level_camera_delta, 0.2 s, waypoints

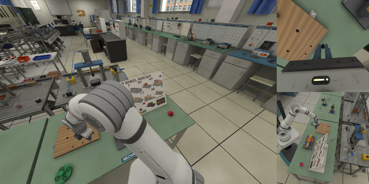R -328 626 263, 0 100 0, 93 0 -38, 12. Base. Camera 715, 0 65 76, 100 0 0

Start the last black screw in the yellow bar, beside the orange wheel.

R578485517501439500488 B500500500
